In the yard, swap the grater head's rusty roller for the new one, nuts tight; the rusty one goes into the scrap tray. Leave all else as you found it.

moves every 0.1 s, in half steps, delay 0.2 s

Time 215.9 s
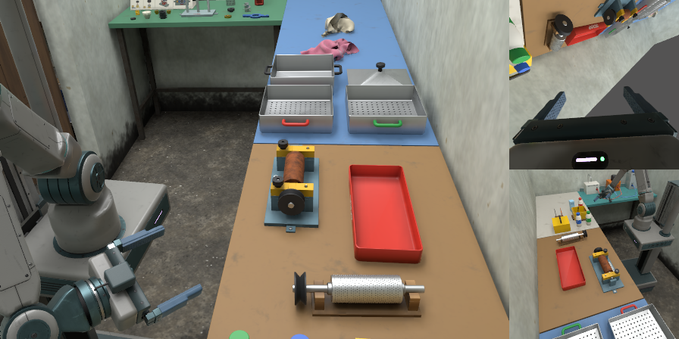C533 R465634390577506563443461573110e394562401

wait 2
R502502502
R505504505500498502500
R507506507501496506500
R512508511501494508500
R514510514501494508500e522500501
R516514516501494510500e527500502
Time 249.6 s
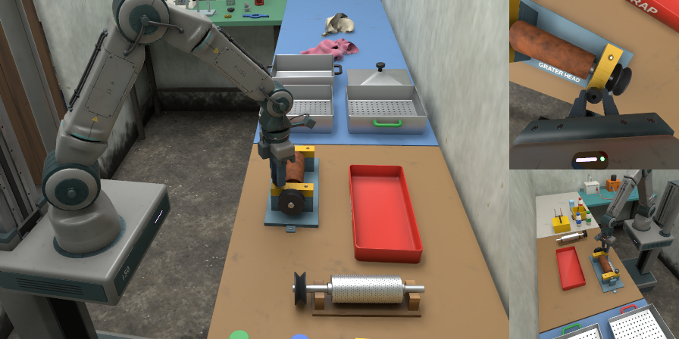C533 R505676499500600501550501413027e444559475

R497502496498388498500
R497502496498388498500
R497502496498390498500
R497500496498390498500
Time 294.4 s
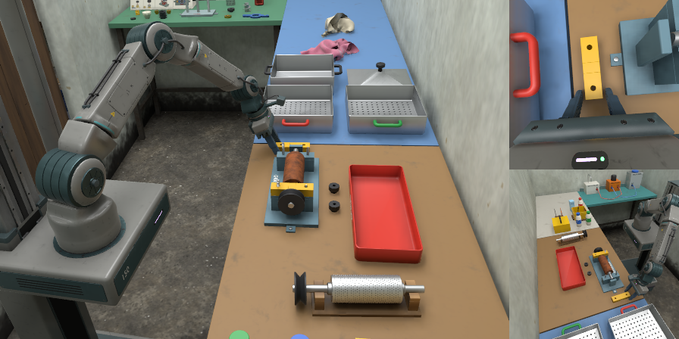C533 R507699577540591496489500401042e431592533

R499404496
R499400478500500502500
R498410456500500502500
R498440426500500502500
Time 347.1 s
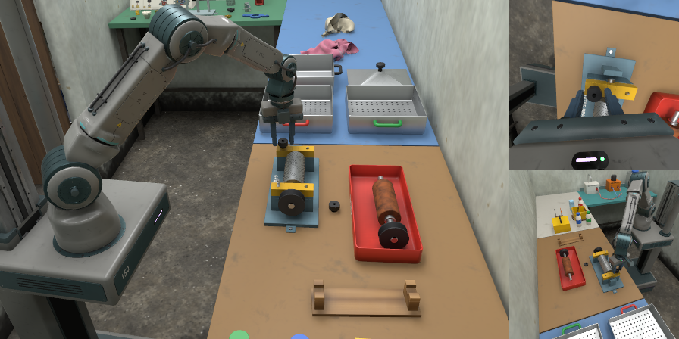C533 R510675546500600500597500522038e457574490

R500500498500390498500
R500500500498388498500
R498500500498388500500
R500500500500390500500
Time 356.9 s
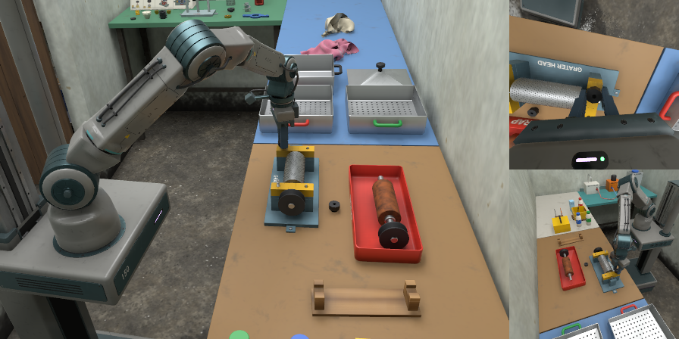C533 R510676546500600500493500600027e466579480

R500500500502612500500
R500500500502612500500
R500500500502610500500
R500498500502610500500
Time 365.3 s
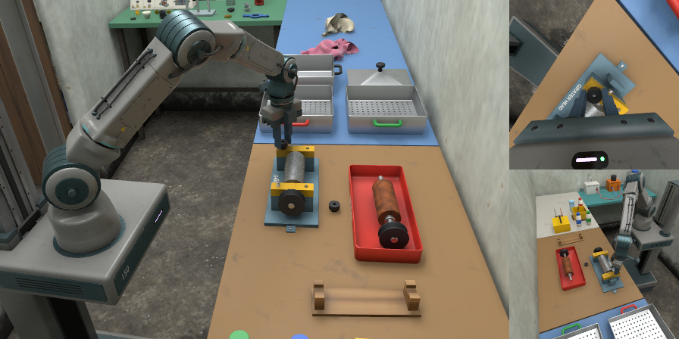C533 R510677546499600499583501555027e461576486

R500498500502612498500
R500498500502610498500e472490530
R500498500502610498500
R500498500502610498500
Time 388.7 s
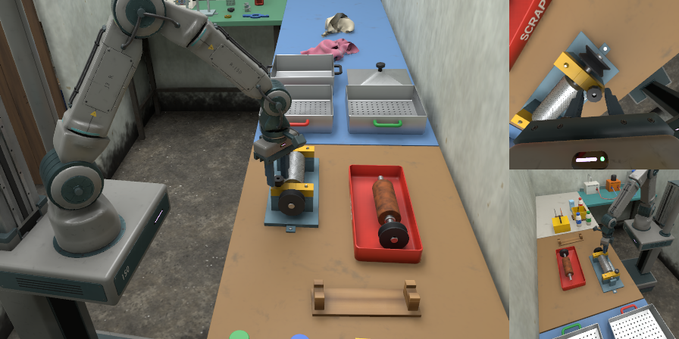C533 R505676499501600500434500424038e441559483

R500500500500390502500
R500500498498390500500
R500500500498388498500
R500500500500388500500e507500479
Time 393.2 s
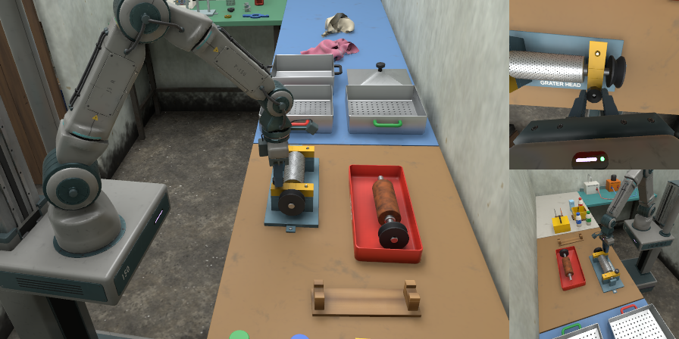C533 R505676499500600500496500400027e444559477

R498500500502612500500
R498500502502610500500
R498500502502610498500
R498500502502610498500
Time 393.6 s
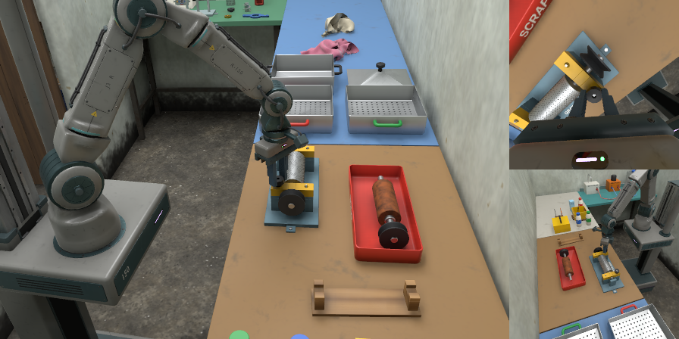C533 R505676499499600499423499436027e441559485

R498500502502610498500
R498500502502610498500
R498500502502612498500
R500500502501612496500
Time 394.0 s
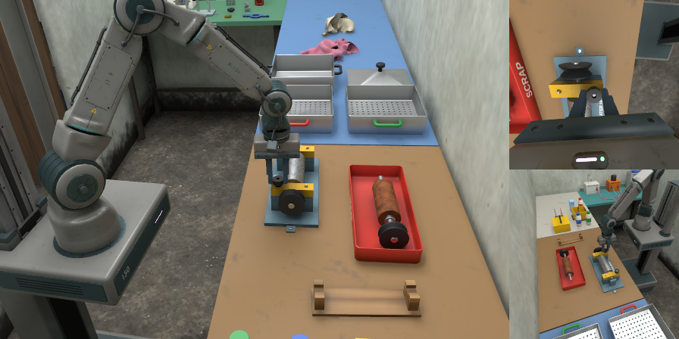C533 R505676499499600499401499514027e439561491

R500500502501610496500
R500498502502610498500
R500498502502586498500
R500498502500542498500
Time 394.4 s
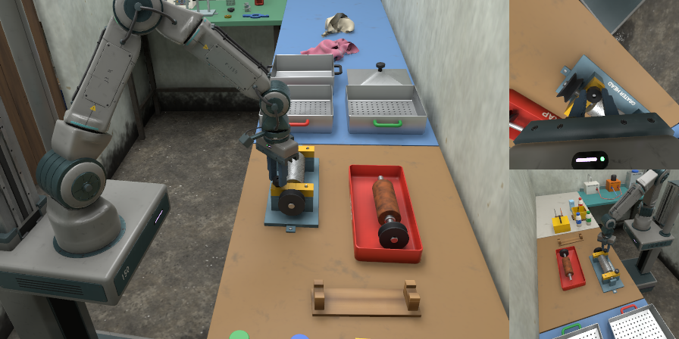C533 R505676499499600500444500583027e436563498

hold
hold
R500498502500498498511
hold
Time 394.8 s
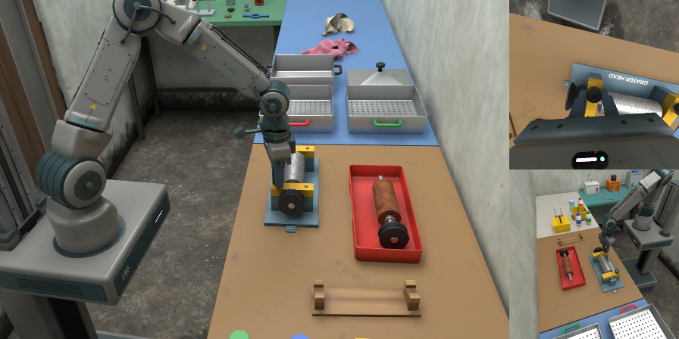C533 R505676499499600500481500598027e435565502

hold
hold
R500500498500492500500
R500500498500454500500
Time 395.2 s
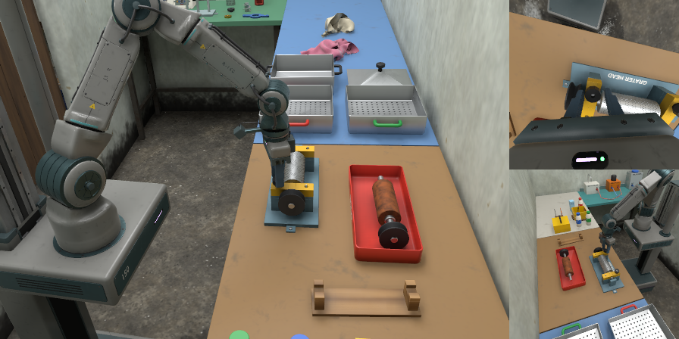C533 R505676499500600500480500598038e435564502

R500500498500412500500
R500500500498392500500
R500500500498388500500
R500500500498388500500
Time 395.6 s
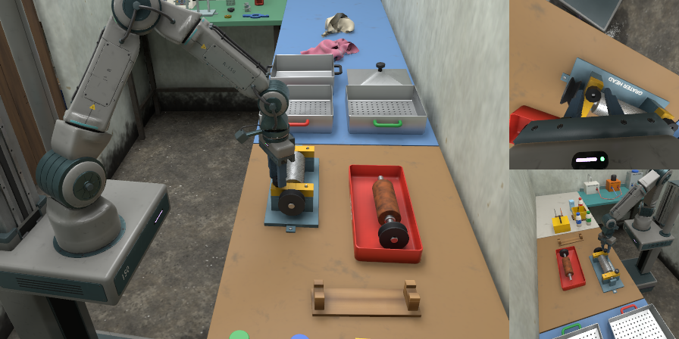C533 R505676499500600500449500586038e436563499

R500500498500390500500
R500500500500390500500
R500500500498390500500
R500500500498390500500
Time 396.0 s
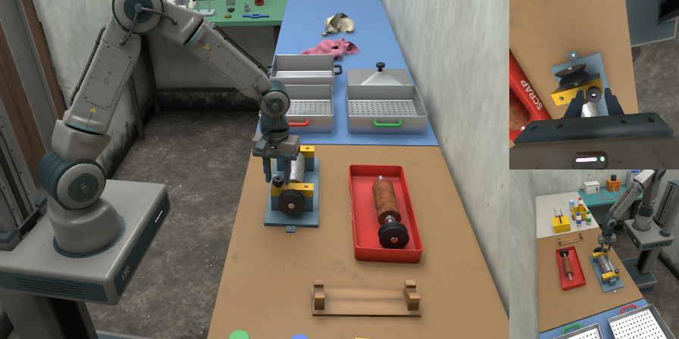C533 R505676499500600500402500519038e438560491

R500500500498390500500
R500500500498390500500
R500500500498388502500
R500500498500388502500
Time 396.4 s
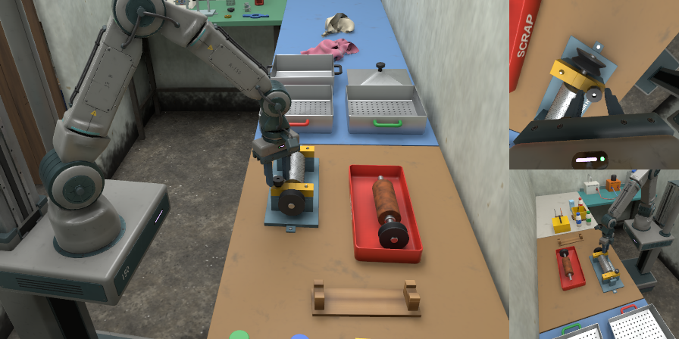C533 R505676499501600500420500440038e441559484

R500500498500390500500
R500500500500390500500
R500500500498390500500
R500500500498390500500e507500481
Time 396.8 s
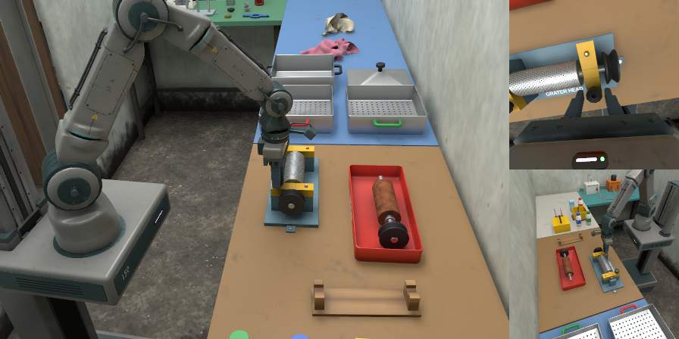C533 R505676499500600500491500400038e443559477

R498500500498390500500
R498500500500388500500
R500502498500388500500
R500500498500390500500
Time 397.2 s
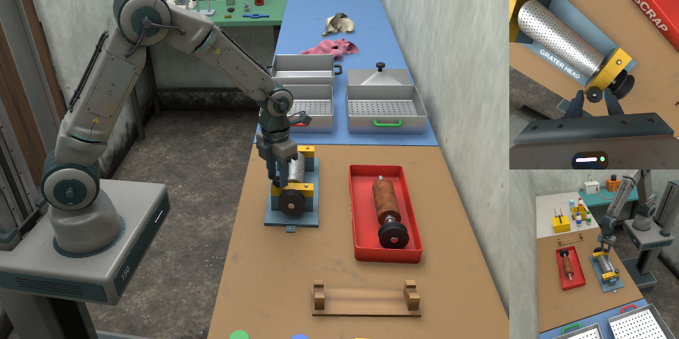C533 R505676499500600500568500426038e445559472

R500500500498390500500
R500500500498390500500
R500500500500390500500
R500500500500388500500
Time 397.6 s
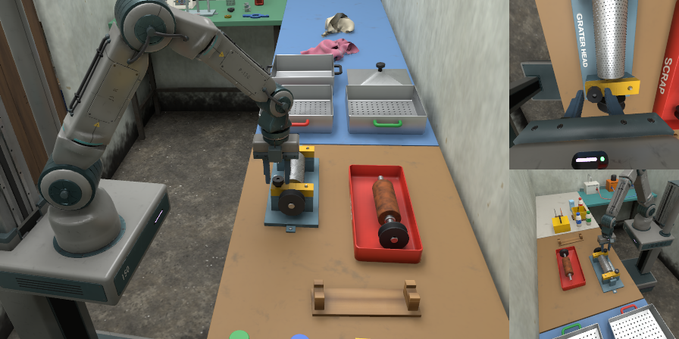C533 R505676499500600500600500501038e448560466

R500500500500388500500
R500500500500390500500
R500500498500390498500
R500500500500390498500
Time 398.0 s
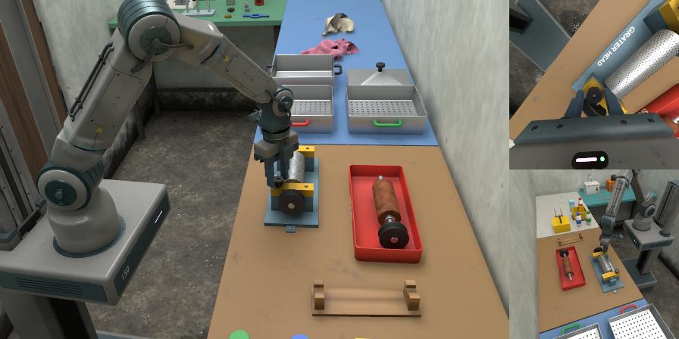C533 R505676499500600500565500576038e451561459

R500500500498398500500
R500500500498436500500
R500500500500476500500
hold
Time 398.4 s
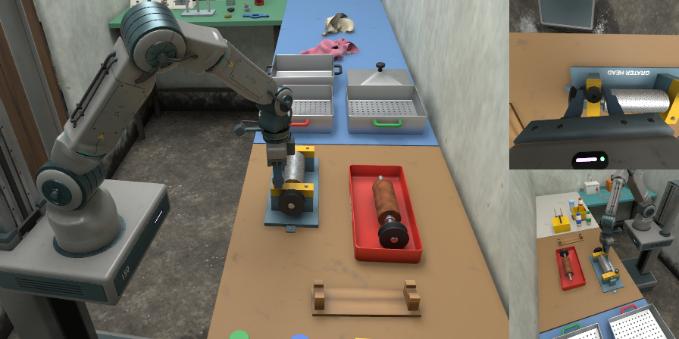C533 R505676499500600500490500600038e454564451

hold
hold
hold
hold
R500502500
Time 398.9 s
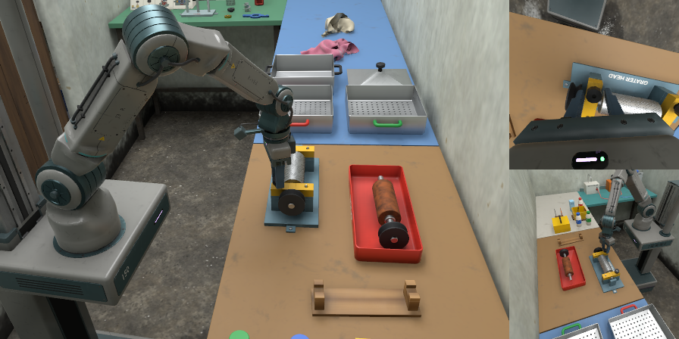C533 R505676499500600500480500598038e455564450

hold
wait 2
R500500500500500500461
hold
hold
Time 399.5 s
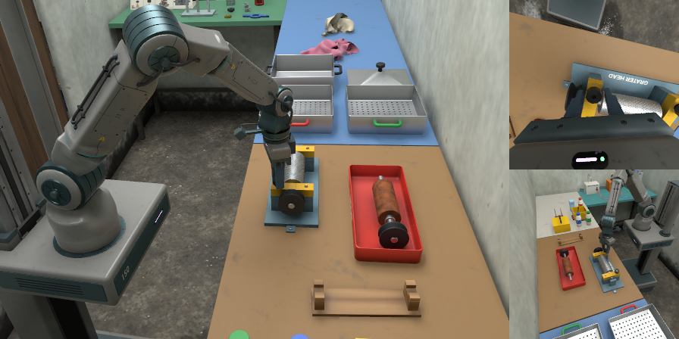C533 R505677499500600500480500598038e455565450

hold
R498500500500526500500
R500500500502570500500
R500500500502600500500
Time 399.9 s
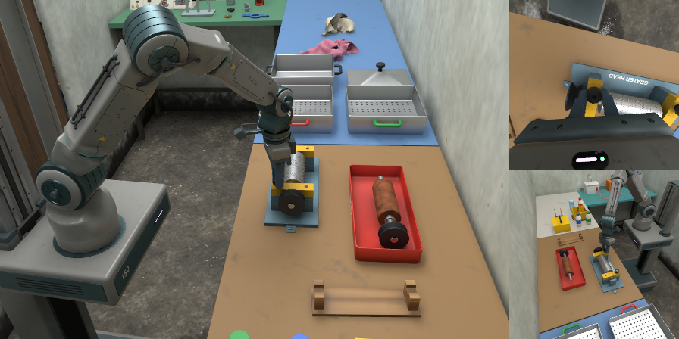C533 R505677499500600500482500598027e455565450

R500500500502610500500
R500500500502610500500
R500498500502610500500
R500498500502612500500
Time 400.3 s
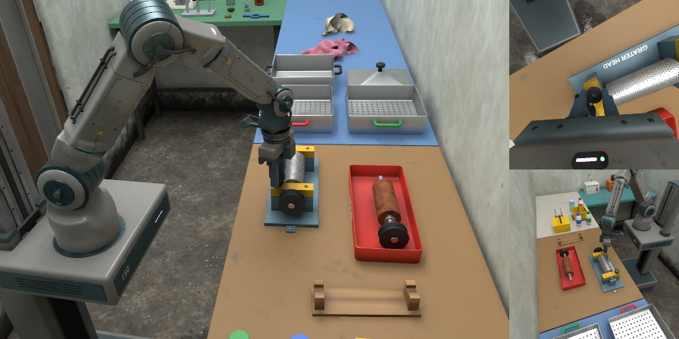C533 R505677499500600500553500585027e452562456

R500498500502612500500
R500498500502610500500
R500498500502610498500
R500498500502612498500
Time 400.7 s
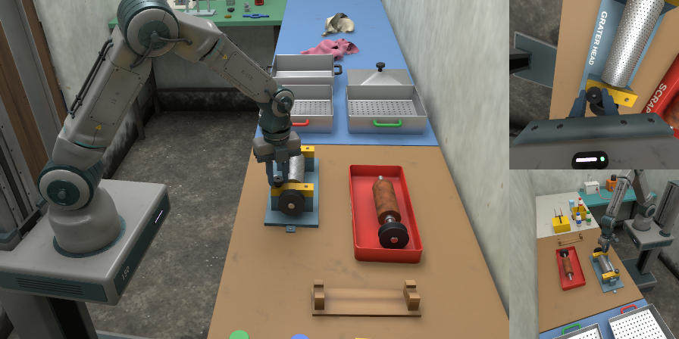C533 R505677499499600499598501517027e449560463

R498498500502612498500
R498498500502610498500
R498498500502610498500
R498498500502610498500e485496534
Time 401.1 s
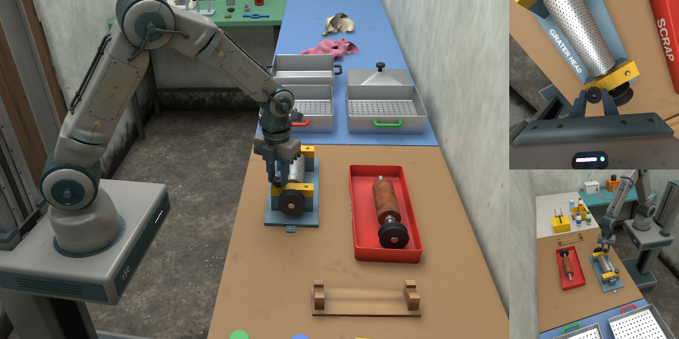C533 R505677499499600499579500438027e447559470

R498498500502612498500
R498498500502612498500
R498498500502610498500
R498498500502610498500
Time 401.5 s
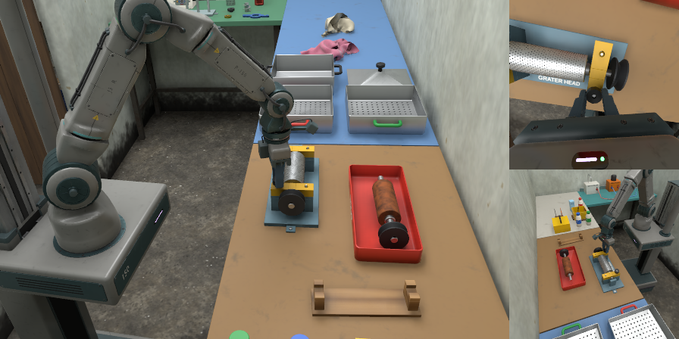C533 R505677499499600500506500400027e444559477

R498498500502610498500
R498498500502610498500
R498498500502612498500
R498498500502612498500
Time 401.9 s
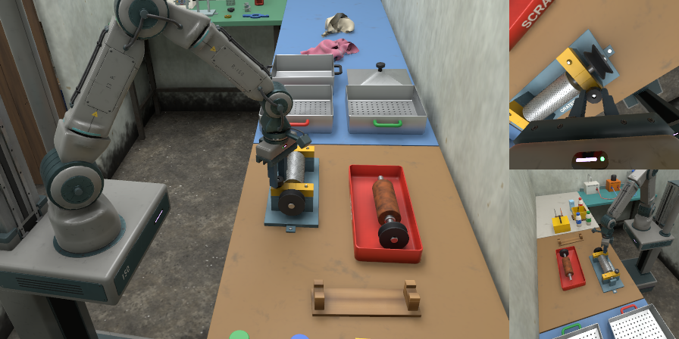C533 R505677499499600500431499428027e442559483

R498498500502610498500
R498498500502610498500
R498498502502610498500
R498498502502610498500
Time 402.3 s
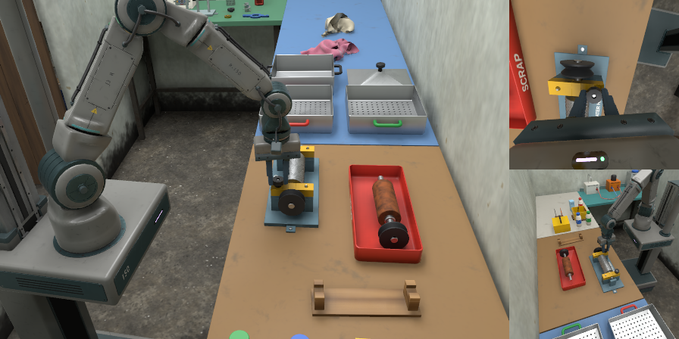C533 R505677499499600500400499504027e440560490

R498498502502612498500
R500498502502612498500
R500498502502612498500
R500496502500586498500
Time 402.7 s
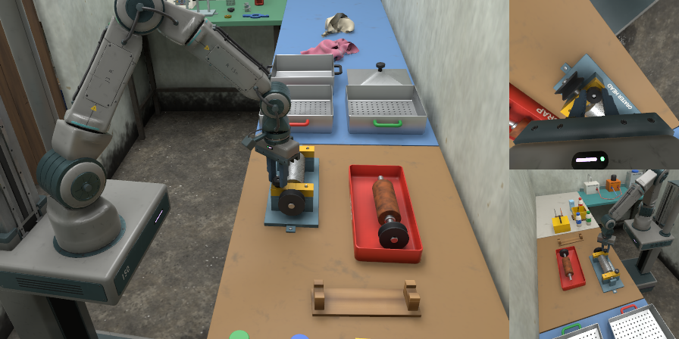C533 R505677499499600500436499577027e437563497

R496498501500546500500
R496498501
hold
hold
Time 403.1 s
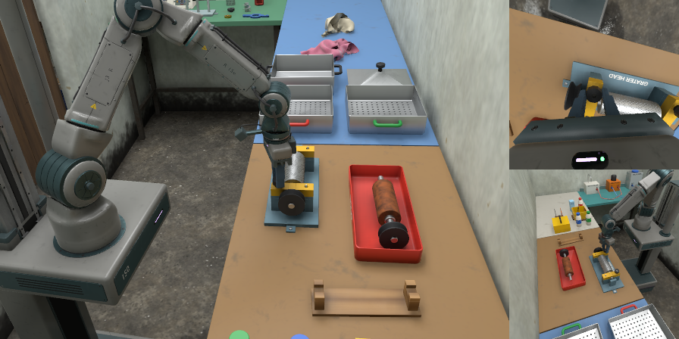C533 R505677499500600500479500598029e436565502

R496498501500502500513
hold
hold
hold
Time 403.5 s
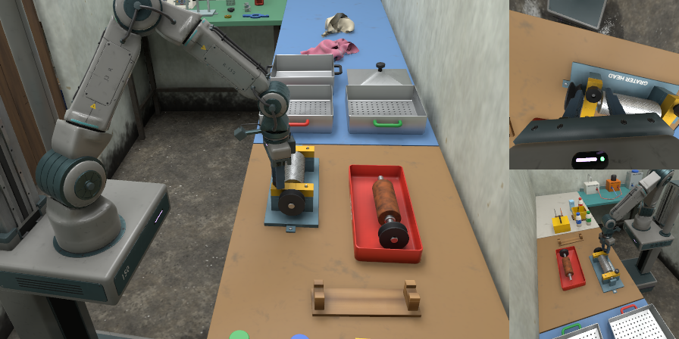C533 R505677499500600500480500598042e435564502

R500490498
R500468498
R494444497501484492500
R483428492505456479500
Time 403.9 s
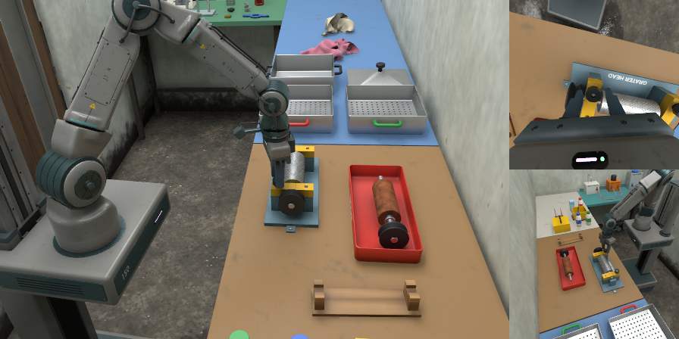C533 R505675499500600500480500598042e435564502

R472420490505436467500
R470420486500428460500
R472432490497434462500
R479450493496450470500
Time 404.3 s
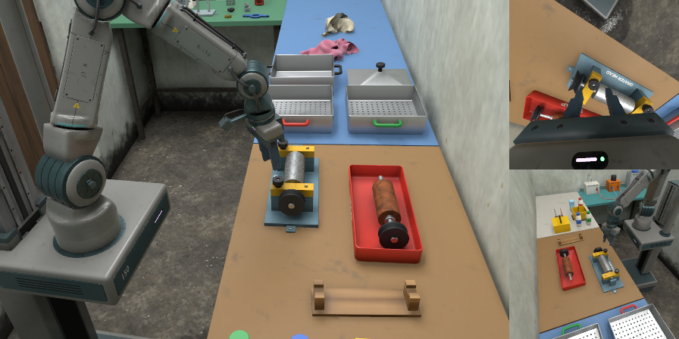C533 R501660497517598506448504585042e422553489

R487470496498470482500
R496488499499488494500
hold
R502500500498500500500
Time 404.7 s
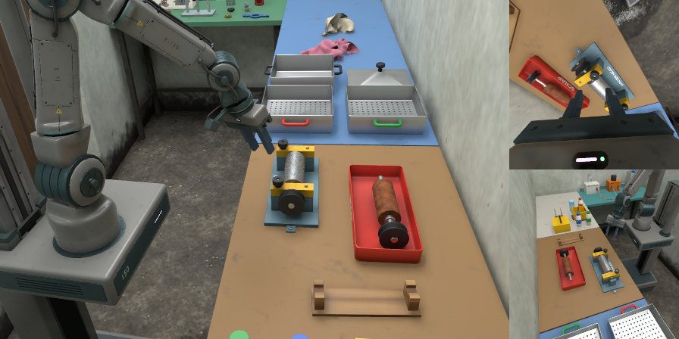C533 R497650496533593513425518564042e408545470

hold
R498500500
hold
R500500500
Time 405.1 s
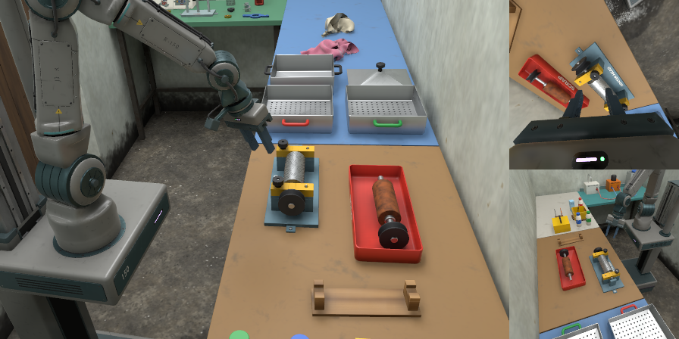C533 R497650496533594512425518563042e408545470

hold
hold
hold
hold
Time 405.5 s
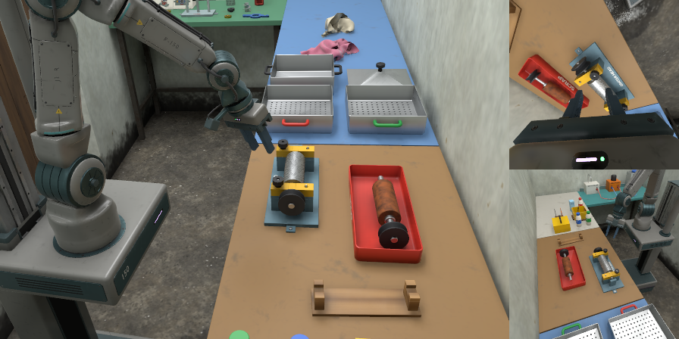C533 R497650496533594512425518563042e408545470

hold
hold
hold
hold
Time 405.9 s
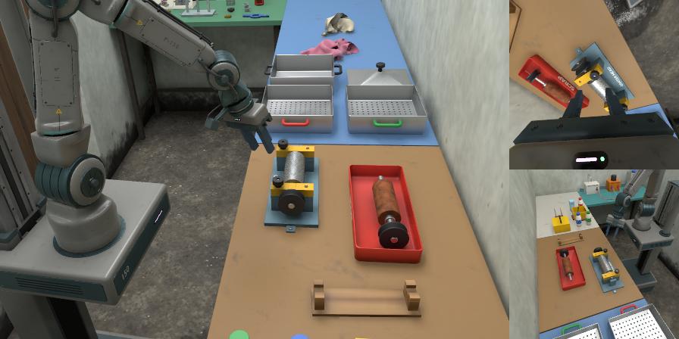C533 R497650496533594512425518563042e408545470

done
